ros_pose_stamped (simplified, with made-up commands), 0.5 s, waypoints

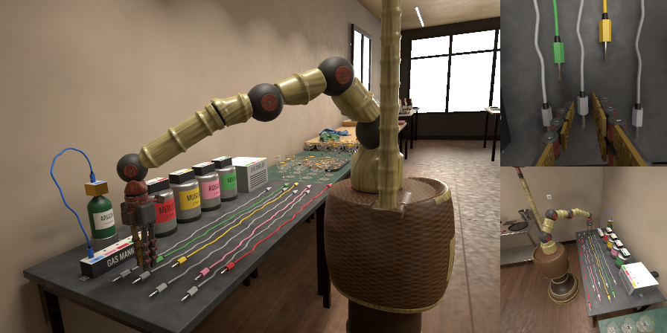R 592 507 815, 1 1 -100, -100 2 -1, 28. Base. Camera -141 1105 1265, 50 -84 -21, -87 -50 -6
pose: {position: {x: 0.5923, y: 0.5073, z: 0.8153}, orientation: {x: -0.702, y: 0.713, z: 0.000, w: 0.004}}
gripper: {position: 0.0276}
base: {forward: 0.0000, left: 0.0000, turn_left: 0.000}

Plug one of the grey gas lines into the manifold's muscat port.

pose: {position: {x: 0.5933, y: 0.5038, z: 0.7810}, orientation: {x: -0.698, y: 0.716, z: 0.001, w: 0.004}}
